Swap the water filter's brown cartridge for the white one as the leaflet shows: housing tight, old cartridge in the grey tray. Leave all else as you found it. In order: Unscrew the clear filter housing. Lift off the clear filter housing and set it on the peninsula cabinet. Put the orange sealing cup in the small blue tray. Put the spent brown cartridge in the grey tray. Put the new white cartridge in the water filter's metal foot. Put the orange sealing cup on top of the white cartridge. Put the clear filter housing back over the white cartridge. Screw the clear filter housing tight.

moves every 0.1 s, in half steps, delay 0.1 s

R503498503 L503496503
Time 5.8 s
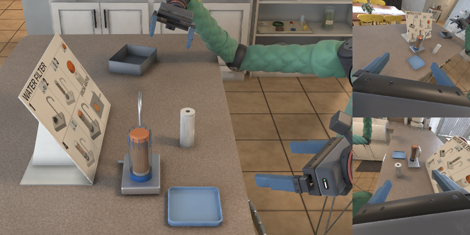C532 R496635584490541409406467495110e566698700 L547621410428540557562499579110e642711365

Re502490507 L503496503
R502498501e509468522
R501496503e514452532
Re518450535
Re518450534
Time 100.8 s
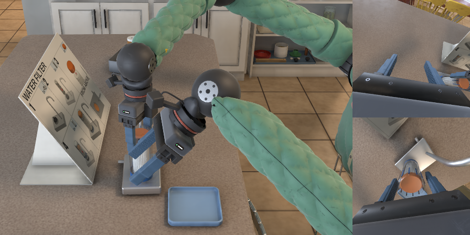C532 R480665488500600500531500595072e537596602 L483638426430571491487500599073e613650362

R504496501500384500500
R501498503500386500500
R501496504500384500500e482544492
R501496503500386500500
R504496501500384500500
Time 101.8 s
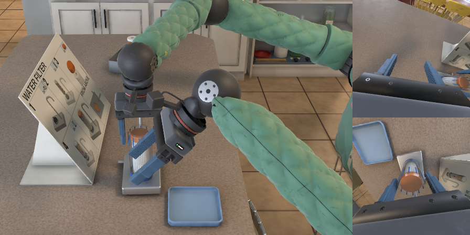C532 R481664488500600500402500480072e530612605 L483638426430571491487500599073e613650362

R501496503500384500500
R503498503500384500500e491530482
R503496503500384500500
R503496503500386500500
R501496503500386500500
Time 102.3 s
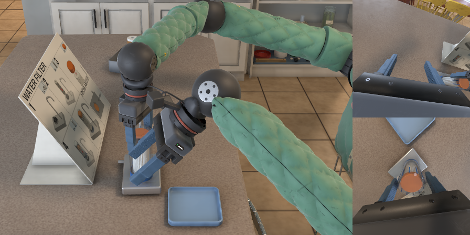C532 R481664488500600500469500405072e528619606 L483638426430571491487500599073e613650362

R501498503500390500500
R503496503500416500500
R504498501500446500460
R504498501500474500460
R502500501500490500460
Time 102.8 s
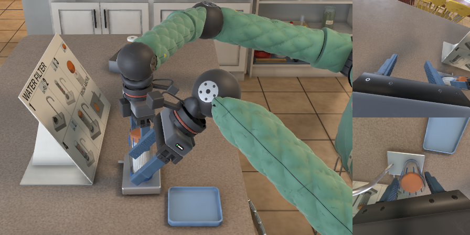C532 R481664487500600500542500409059e527624605 L483638426430571491487500599073e613650362

R501500503500500500490
R501500503500502500490
R501500503500502500490
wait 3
R501500503500544500500e503494486
R501500503500586500500
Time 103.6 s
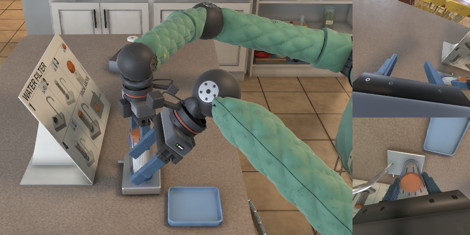C532 R481664487500600500543500410058e526624605 L483638426430571491487500599073e613650362

R501500503500604500500
R501500503500610500500
R501500503500610500500
R501500503500610500500
R501500503500610500500
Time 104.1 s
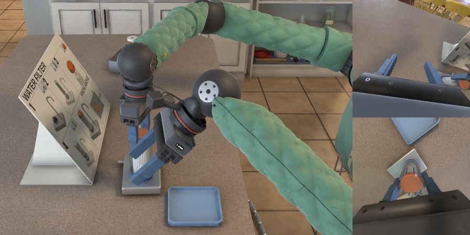C532 R481664487500600500459500409058e528619605 L483638426430571491487500599073e613650362

R501500504500610500500e506482483
R501500504500610500500
R501500503500608500500
R503500503500608500500
R503500503500606500500
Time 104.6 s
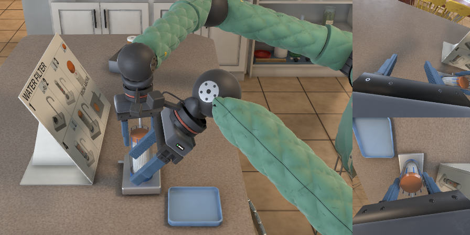C532 R481665487500600499401500483058e530613605 L483638426430571491487500599073e613650362

R503500503500608500500
R503500503500608500500e508482477
R503500503501608498500
R503500503501608498500
R503500503501608498500
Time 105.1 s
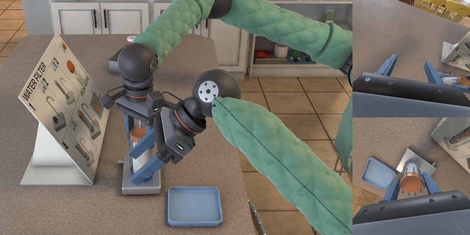C532 R481665487500600500430500571058e532606604 L483638426430571491487500599073e613650362

R503500503501608498500
R503502503501606498500e511480474
R503502503500604500500
R503504503500608500500
R503504503500608500500
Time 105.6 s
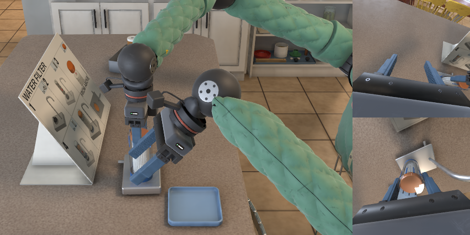C532 R481665487500600500519500598058e536598602 L483638426430571491487500599073e613650362

R503504503500606500500
R503504503500604500500
R503504503500588500500e512484470
R503504503500564500500
R503504503500536500500
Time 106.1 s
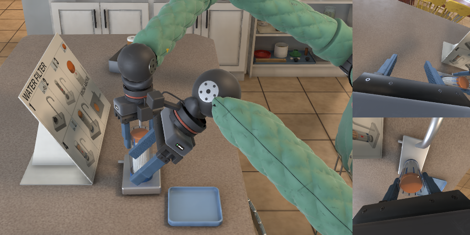C532 R481665487500600500589500545058e541590599 L483638426430571491487500599073e613650362

hold
hold
hold
R501502503500506500519
hold
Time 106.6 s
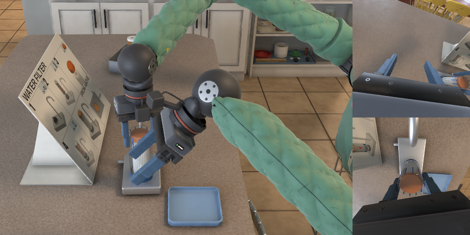C532 R481665487500600500595500532058e542588598 L483638426430571491487500599073e613650362

hold
R503496503
R503482503
R503460503
R503432503
